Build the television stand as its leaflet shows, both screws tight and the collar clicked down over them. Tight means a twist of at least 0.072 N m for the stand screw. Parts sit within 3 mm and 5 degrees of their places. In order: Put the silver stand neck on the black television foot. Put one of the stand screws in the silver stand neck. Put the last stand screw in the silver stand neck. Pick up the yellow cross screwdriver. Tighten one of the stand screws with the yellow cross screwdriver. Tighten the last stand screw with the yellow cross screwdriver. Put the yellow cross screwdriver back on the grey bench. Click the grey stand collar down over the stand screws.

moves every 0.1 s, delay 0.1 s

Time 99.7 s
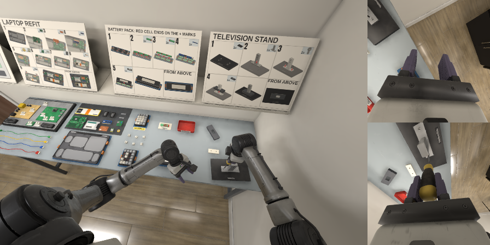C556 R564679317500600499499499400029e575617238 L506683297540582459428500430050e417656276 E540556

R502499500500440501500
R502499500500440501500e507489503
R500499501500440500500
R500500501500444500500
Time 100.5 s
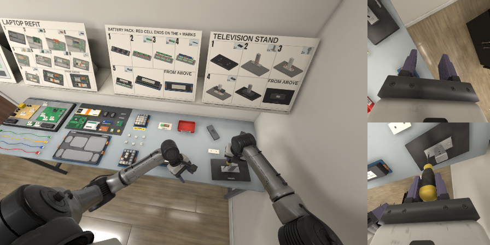C555 R564679317500600499596500471029e578612239 L506683297540582459428500430050e417656276 E540556

R500503500
R500506500
R500507500
R500506501500504500500
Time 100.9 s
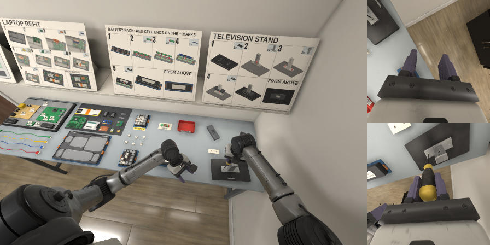C555 R564680317500600499596500471029e577613239 L505683297540582459428500430050e417656276 E540556

R501504500500523500500
R500503500500545499500
R500503498501558499500
R500503498501561499500e498508497
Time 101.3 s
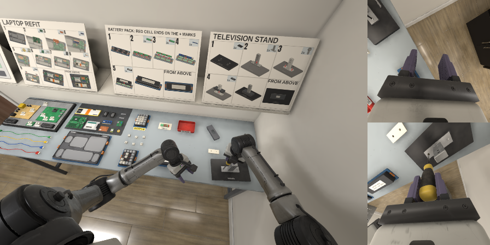C555 R564681317500600499576499435029e576615239 L506683297540582459428500430050e417657276 E540556

R501503500500561500500
R501503500500561500500
R500503500500562499500
R500503500500561499500
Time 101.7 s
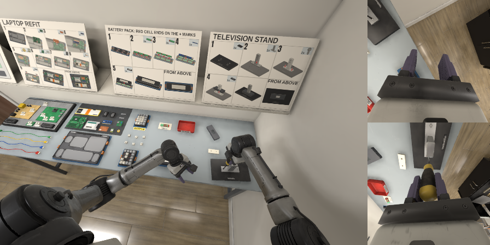C555 R564681317499600499501499400029e574618238 L505683297540582459428500430050e417657276 E540556

R500503500500561499500
R500502499501561499500
R500502499501561499500e496508497
R500502501500561499500
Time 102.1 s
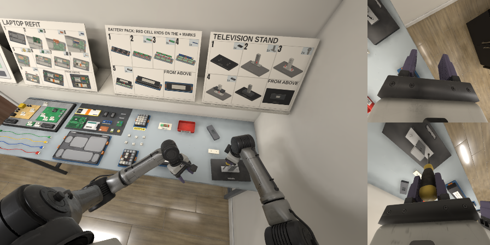C555 R563681317500600499433499426029e572621237 L505683297540582459428500430050e417656276 E540556

R501502500500562500500
R501502501500561499500
R500502499501561499500
R501502501500562499500
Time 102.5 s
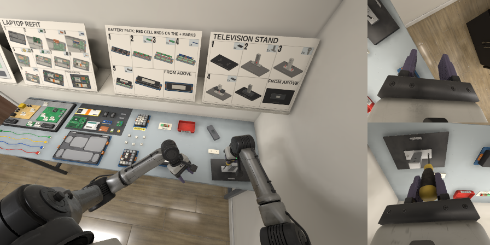C555 R563681317500600499401500513029e568625237 L506683297540582459428500430050e417656276 E540556

R500502499501561499500
R501502499501561499500e491509498
R501502499501561499500
R502502501500562500500
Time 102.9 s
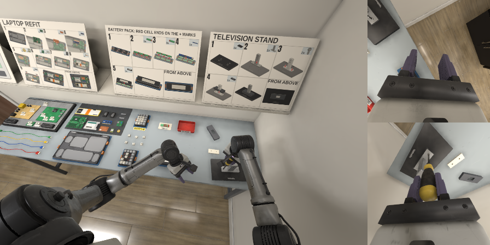C555 R563681317500600500445500584029e563628236 L505683297540582459428500430050e417656276 E540556

R502502500500561500500
R501502500500557499500
R500499499501538499500
R500497499
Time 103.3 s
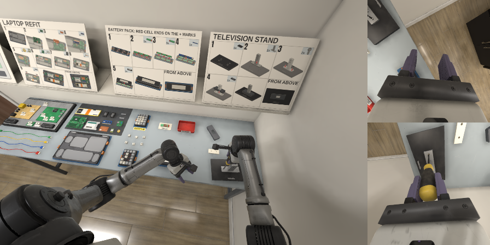C555 R564681317500600499523501597029e558631236 L506683297540582459428500430050e417657276 E540556

R501494500500503500500
R501493500500497500500
R500495501500477500500e510495500
R499499500500454500500e515492500
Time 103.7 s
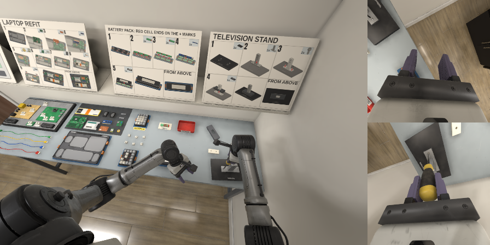C556 R564679317500600500524500597029e560631236 L506683297540582459428500430050e417657276 E540556

R500499500500442500500
R501499500500440501500
R501500500500440501500
R499500500499440500500
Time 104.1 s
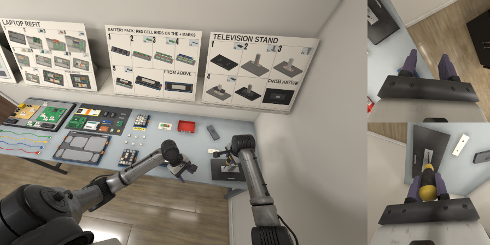C555 R564679317500600500447500585029e566627236 L505683297540582459428500430050e417656276 E540556

R500499499500440500500
R500499500500439501500
R502500500500440501500
R500500501500439500500
